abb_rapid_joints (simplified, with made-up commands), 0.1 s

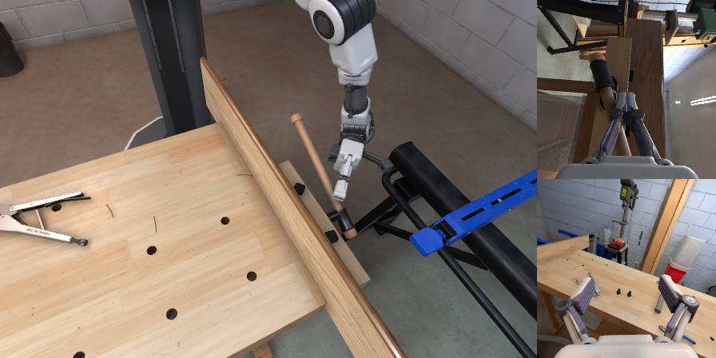R joints 141 53 101 66 -54 19, 602 -350 1151, 60 79 -7, 78 -57 26, 96. L joints 68 50 70 -55 98 -75, 480 605 798, 99 -15 -4, 4 2 100, 0. Torso joints 710. Camera 905 483 1388, -59 -6 -80, -16 99 5
T_ROB_R: MoveAbsJ [140.9,52.8,101.2,66.3,-54.0,19.1], v10, fine, tool0;
T_ROB_R: g_MoveTo 96.0;
T_ROB_L: MoveAbsJ [68.3,49.5,69.9,-54.8,98.3,-74.5], v10, fine, tool0;
T_ROB_L: g_MoveTo 0.0;
Set_torso [710.1];

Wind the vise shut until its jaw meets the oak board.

T_ROB_R: MoveAbsJ [140.6,52.3,101.1,66.8,-54.3,19.0], v20, fine, tool0;
T_ROB_L: MoveAbsJ [57.4,43.4,62.8,-46.1,100.8,-69.8], v500, fine, tool0;
T_ROB_L: g_MoveTo 0.9;
